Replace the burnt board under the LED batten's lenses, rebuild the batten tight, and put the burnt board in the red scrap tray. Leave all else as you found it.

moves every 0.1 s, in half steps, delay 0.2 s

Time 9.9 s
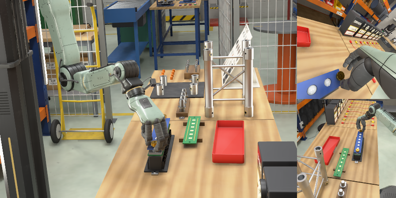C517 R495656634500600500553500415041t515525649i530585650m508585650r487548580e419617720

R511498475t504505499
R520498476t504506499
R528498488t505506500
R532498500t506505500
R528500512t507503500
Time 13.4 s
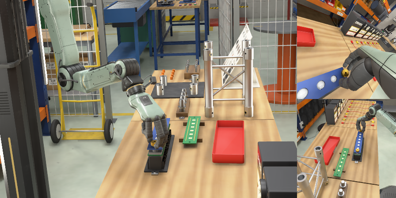C517 R495655639500600500553500415039t520527649i530584650m508585650r487548580e417618723

Rt500510500m500490500
Rt500511500i500493500m500494500
Rt499505500i500495500m500494500
Rt500503499i500496499m500498499r500500499
Rt501511496i499493497m500495497r500500497
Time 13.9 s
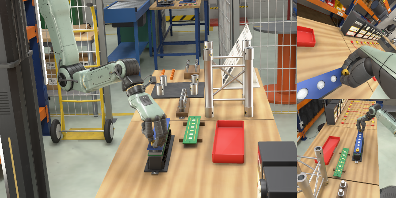C517 R495655639500600500553500415020t520536650i531575651m508575651r487548580e417618723

R500502500t502518494i498491496m500492496r500500496
R500500500500484500500t502519494r500500496
R500500500500458500500t502519494i498489497m500491497r500500496
R499500498500442500500r500500497
R499498498500438500500r500500497
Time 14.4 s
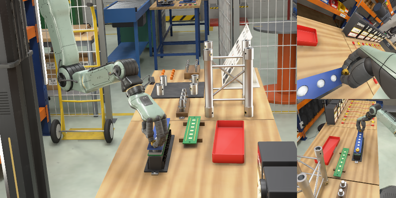C517 R495655640500600500565500424018t520537648i530574650m508574650r487548575e417617722

R500500500500436500500r500501497
R500500500502436499500
R500500500502434499500t501518494r500501497
R500500500500428500500
R500500500500424500500
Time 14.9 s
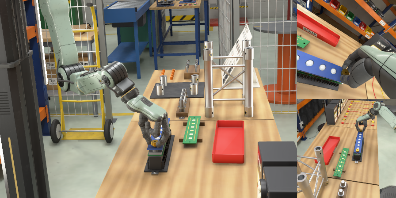C517 R495655640500600500597500476018t521537648i531574650m508574650r487549571e419615713

R500498500500422500500r500501498
R500498500501418502500
R500500500503414500500
R502498499503416500500r500502499
R500494500500446500500
